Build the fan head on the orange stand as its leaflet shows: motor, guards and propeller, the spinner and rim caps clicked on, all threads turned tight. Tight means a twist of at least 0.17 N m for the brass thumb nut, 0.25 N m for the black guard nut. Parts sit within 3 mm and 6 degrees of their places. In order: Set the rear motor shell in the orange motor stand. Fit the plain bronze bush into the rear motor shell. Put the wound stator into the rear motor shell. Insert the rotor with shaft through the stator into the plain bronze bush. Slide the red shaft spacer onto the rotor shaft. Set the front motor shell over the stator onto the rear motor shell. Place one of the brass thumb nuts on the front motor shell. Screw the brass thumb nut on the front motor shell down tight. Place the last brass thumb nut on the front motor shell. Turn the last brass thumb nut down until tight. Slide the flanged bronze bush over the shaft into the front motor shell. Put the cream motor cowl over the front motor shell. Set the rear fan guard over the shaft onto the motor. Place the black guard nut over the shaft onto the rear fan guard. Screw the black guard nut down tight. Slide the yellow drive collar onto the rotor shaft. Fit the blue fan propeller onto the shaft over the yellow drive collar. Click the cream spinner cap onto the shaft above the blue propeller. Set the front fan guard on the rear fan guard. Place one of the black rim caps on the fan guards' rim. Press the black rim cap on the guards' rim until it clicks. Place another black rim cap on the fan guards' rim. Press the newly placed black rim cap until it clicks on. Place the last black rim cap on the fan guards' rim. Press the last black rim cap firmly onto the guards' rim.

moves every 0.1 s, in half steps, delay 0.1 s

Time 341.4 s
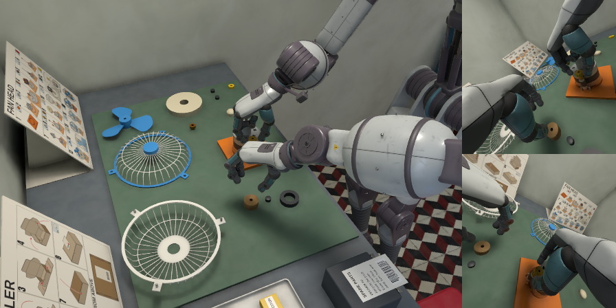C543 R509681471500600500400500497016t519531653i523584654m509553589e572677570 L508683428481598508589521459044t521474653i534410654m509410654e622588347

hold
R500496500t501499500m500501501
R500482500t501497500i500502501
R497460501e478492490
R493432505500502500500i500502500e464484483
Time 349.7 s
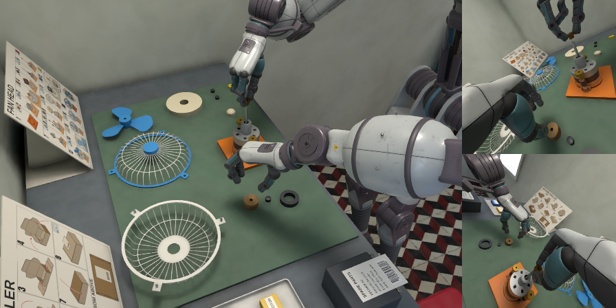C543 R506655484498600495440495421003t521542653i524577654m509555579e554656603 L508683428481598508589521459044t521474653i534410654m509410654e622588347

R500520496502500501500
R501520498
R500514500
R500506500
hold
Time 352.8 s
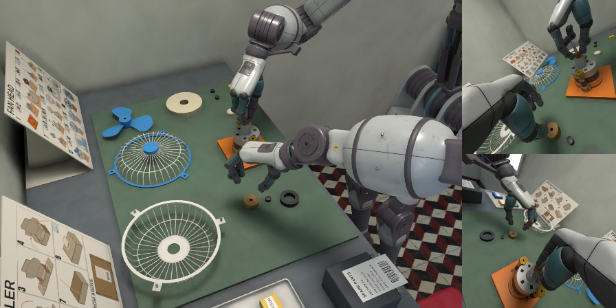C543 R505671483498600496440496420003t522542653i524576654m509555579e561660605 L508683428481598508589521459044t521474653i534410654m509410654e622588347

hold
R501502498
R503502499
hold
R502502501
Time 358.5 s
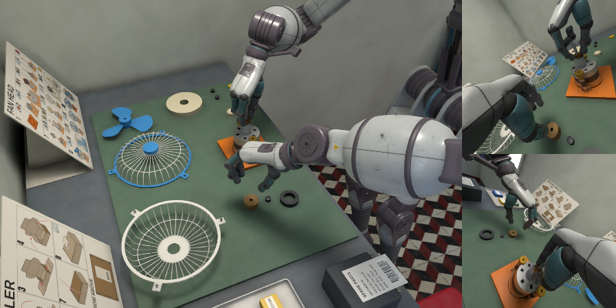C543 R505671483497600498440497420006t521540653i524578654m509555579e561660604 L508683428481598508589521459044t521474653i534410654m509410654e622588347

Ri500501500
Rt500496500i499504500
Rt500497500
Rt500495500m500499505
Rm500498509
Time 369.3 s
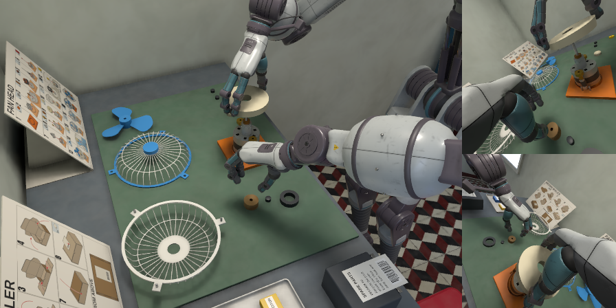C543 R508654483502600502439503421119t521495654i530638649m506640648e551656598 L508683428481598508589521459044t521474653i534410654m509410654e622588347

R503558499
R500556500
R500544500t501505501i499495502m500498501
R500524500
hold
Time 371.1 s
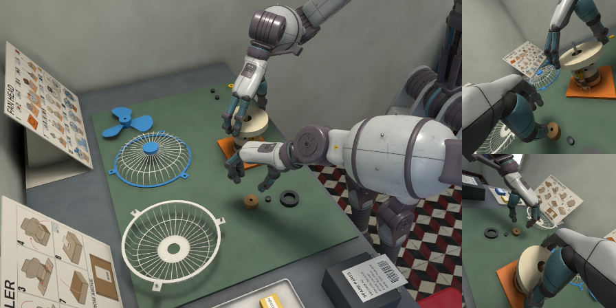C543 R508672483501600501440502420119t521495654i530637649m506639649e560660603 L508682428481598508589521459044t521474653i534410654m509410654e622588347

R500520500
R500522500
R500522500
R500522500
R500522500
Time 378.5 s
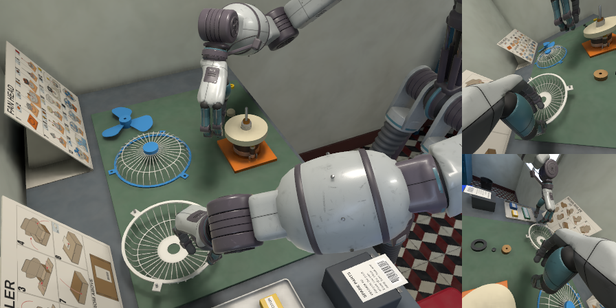C543 R485660458500600502474502403029t521534653i534582654m509583654e536650577 L480679373500600500573500432028t522466653i533418655m509417654e602586356

R456516456497482501500t500501500i500499500m500499500
R457518457499480502500t500499500i500501500
R459518458499480502500
R456516459499480502500 L500500500
R457518457500482500500
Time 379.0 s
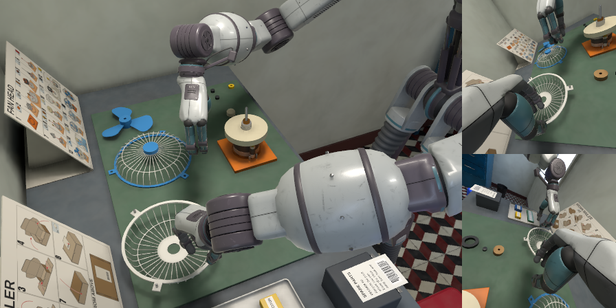C543 R474665447500600501491501400028t521534653i534582654m509582654e530646564 L480678373500600500573500432028t522466653i533418655m509417654e602586356

R457518457500482500500
R457520457499480502500
R459520458497480501500
R459518458497482501500
R458520460499482502500
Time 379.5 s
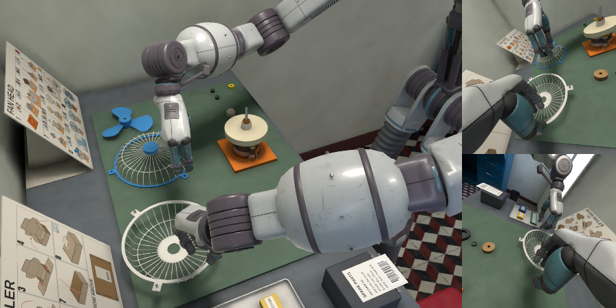C543 R463669436501600501509500400028t521534653i534582654m509582654e524639549 L480679373500600500573500432028t522466653i533418655m509417654e602586356

R458520460499482502500
R456522459500482500500
R457522457499482502500
R462522461501482503500
R469520470501486503500
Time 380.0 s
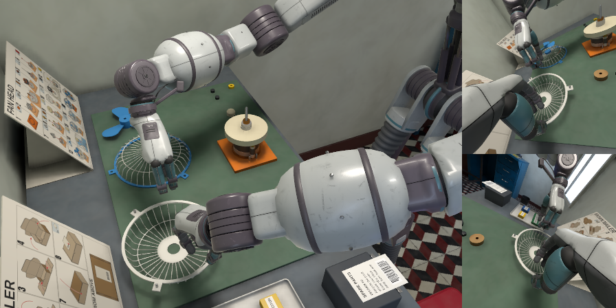C543 R453675425501600500525500403028t521534653i534582654m509582654e520629530 L480679373500600500573500432028t522466653i533418655m509417654e602586356

R481514481499492502500
hold
hold
hold
R497500501502500501500
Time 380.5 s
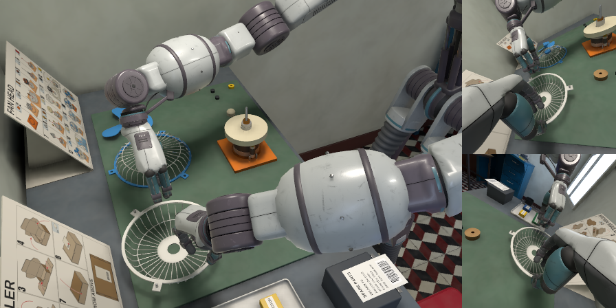C543 R450677421501600500530500405028t521534653i534582654m509582654e519622520 L480679373500600500573500432028t522466653i533418655m509417654e602586356

hold
R501500498
L499502497
hold
hold
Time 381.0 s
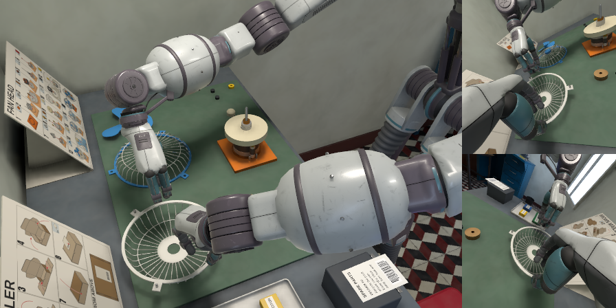C543 R450678421500600501531501405028t521534653i534582654m509582654e519622520 L480679373500600500574500432028t522466653i533418655m509417654e602586356

hold
hold
R501516498 L500516500
R501534498 L503534499
R503550499 L503550499
R501550498 L501552498
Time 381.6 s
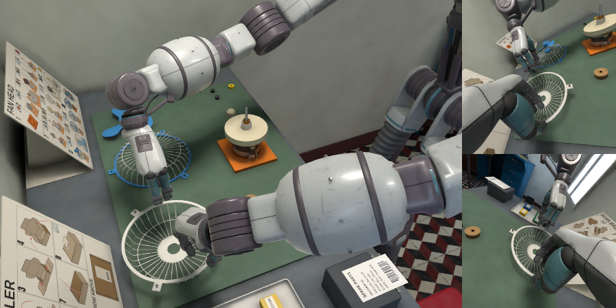C543 R450681421500600501531500405028t521534653i534582654m509582654e520623519 L480682373500600500573500432028t522466653i533418655m509417654e601588357

R501544498 L498544499e493522510
R501536498 L502538501e493516510
R502522501 L500520500
hold
hold
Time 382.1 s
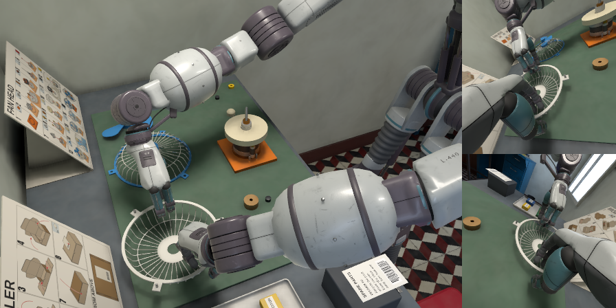C543 R450691421501600501531500405028t521534653i534582654m509582654e522624516 L480692373500600500573500432028t522466653i533418655m509417654e600594359

hold
hold
R498500499
hold
hold
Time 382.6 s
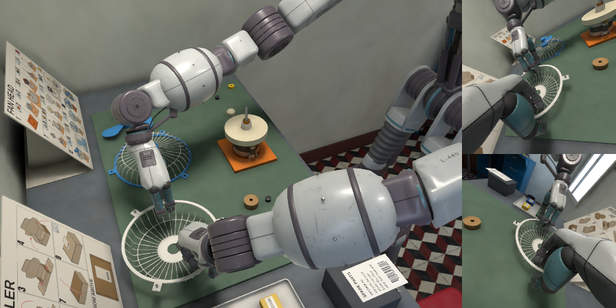C543 R450691421500600501531501405028t521534653i534582654m509582654e522624516 L480692373500600500573500432028t522466653i533418655m509417654e599594359

L500498500
hold
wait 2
Rt500503500i500497500m500497500 Lt500498501i500504500m500502501
Rt500504500i500495500m500496500 Lt500496501i500506500m500504501
Rt500504500m500496500 Li500506500m500505500
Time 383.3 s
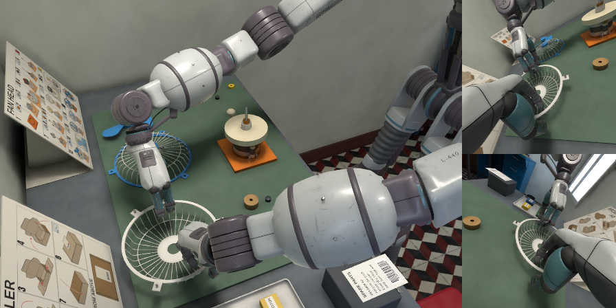C543 R450691421500600501531501405027t521534653i534582655m509582654e522624516 L480692373500600500573500432027t522466653i533419655m509418654e600594359

Rt500504500i500495500m500496500 Lt500495500i500506500m500506500
Rt500504500i500495500m500496500 Lt499494500i500506500m500506500
Ri500495500m500496500 Li500506500m500505500
Rt500504500i500495500m500496500 Lt500495500i500506500m500506500
Rt500504500i500495500m500496500 Lt500494500i500502500m500506500
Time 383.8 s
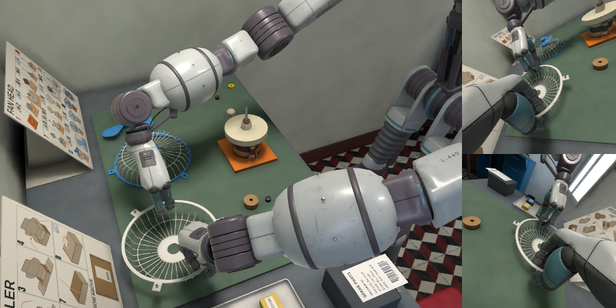C543 R450691421500600501531501405014t522540653i534574655m509575654e522624516 L480692373500600500573500432010t521458654i533428655m509426655e600594359

Rt500504500i500499500m500495500 Lt500494499i500501499m500506499
Rt500504500m500495500 Lt500494499i500500499m500501499
Rt500504500m499500500 Lt501492497i499507498m500505497
Rt500504500m500501500 Lt502484494i498512496m499509495
R499500502t499500500i500499500m500499500 Lt503478491i497516495m499513494
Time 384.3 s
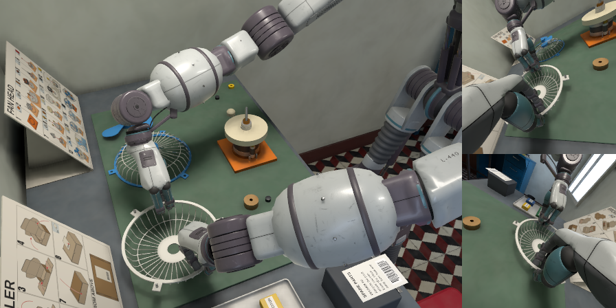C543 R450691421500600501531500405005t522546653i534572655m509571655e522624516 L480692373500600500573500432003t521453653i534429655m509429655e599594359

Rt500507498i499495499m500493498 Li497514495
Rt501515494i498490496m499489495
Rt502522491i498488495m499487494
hold
Ri498489496
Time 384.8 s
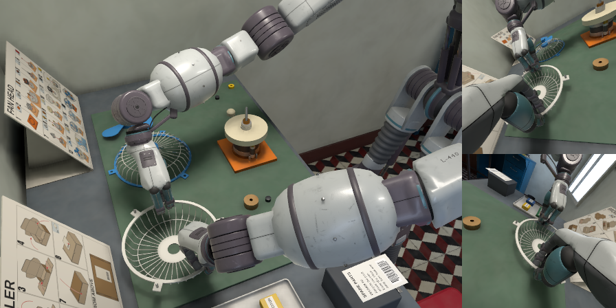C543 R450691421500600500531500405001t522549652i534570654m509570655e522624516 L480692373500600500574500432001t522452653i534431655m509431654e599594359

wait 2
R501482503 L503482504
R504462509 L507464508
R513444527 L514444525
R526442545 L527440544e526450473
R534446559 L535442557e529446470
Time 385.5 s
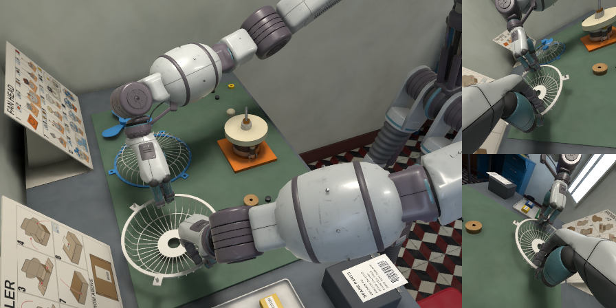C543 R451684423500600500531500405001t522549652i534570654m510570655e521626521 L481686375500600500574500432001t522452653i534431655m509431654e602590356

R536448564 L536444560e529448475
R535450566 L537450563e526452480
R536452564 L537450563e523452483
R538454565 L538454565e519454485
R538458568 L539456566e518456487
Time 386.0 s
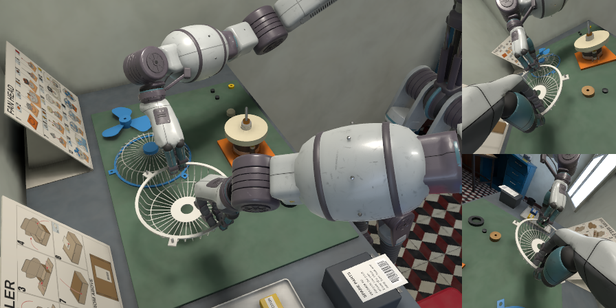C543 R459671439499600500530500405001t522549652i534570654m510570655e522635543 L490672391500600500574500432001t522452653i534431655m509431654e609577351

R538454570 L538454568e516454491
R538456570 L538454568e513454493
R539460571 L539458566e509456496
R538460570 L539458566e508456498
R538460570 L538458568
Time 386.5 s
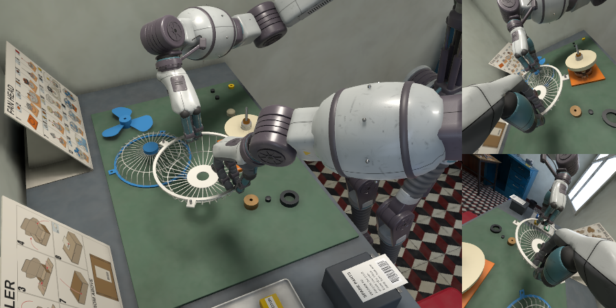C543 R469660456499600500530500405001t522549652i534570654m510570655e524639563 L499661408500600500574500432001t522452653i534431655m509431654e613565348

R538460570 L540460569
R539464571 L542464570
R539464571 L542464570e496456507
R538464573 L540464569
R539466575 L539464571
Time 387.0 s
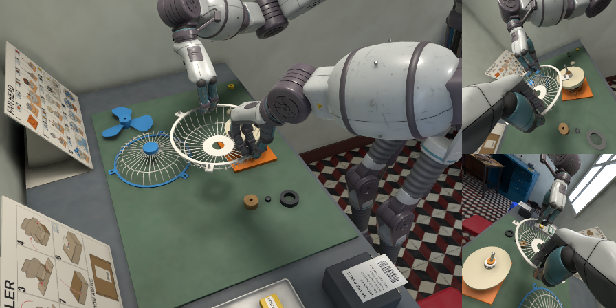C543 R478650474499600500530500405001t522549652i534570654m510570655e527640580 L509651426500600501574501432001t522452653i534431655m509431654e614555349

R539470575 L541470572
R539472575 L543472573e486466513
R541474576 L543474573e483468516
R541478576t503520492m498487493 L543478573e481474515
R539488571 L541488567498500499500
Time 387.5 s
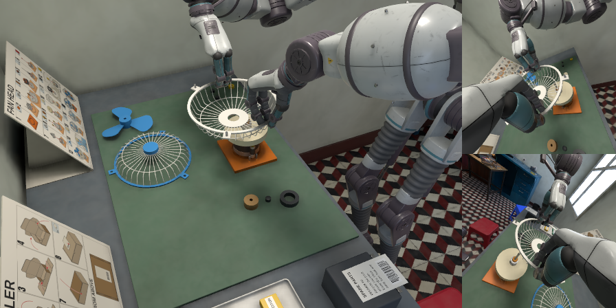C543 R488643492499600500530500405001t522549652i534570654m510570655e533638598 L519643445500600501574501432001t522452653i534431655m509431654e611546351

R534496564501498498500 L536496560
R525506552 L526506548
R520518540 L520518535
R511530526 L513530523
R506538514 L510540512
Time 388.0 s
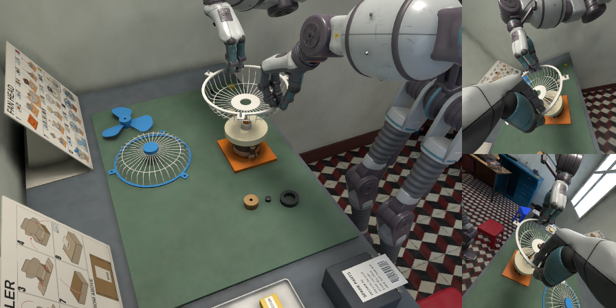C543 R496643507500600500531500405001t522549652i534570654m509570655e541637613 L527643460500600500574500432001t522452653i534431655m509431654e606546354

R501548507 L504550505e486532501
R500556504 L501558498e486536501
R499554502 L499556497e488536501
R497544501 L499546497
R497526501 L501524498
